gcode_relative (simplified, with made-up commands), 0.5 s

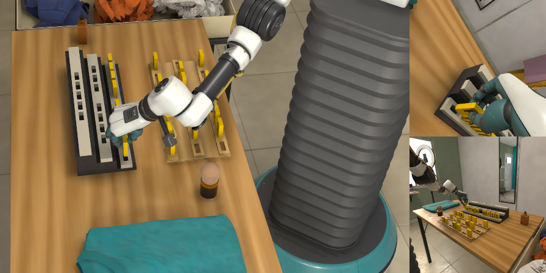R 553 -423 86, -27 -24 -93, 66 -75 0, 6, tips 15 36 124, 24 57 126, 6 57 125, -10 43 56, -22 41 51. Base. Camera 1541 267 1322, -64 -30 -71, -48 87 6

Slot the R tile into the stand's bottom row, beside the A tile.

G91 G1 X-0.3 Y0.6 Z-2.5 A0.0 B0.0 C0.0 S0.0
M100 (index) -1.0 -0.3 0.2
M100 (middle) -0.4 0.7 1.5
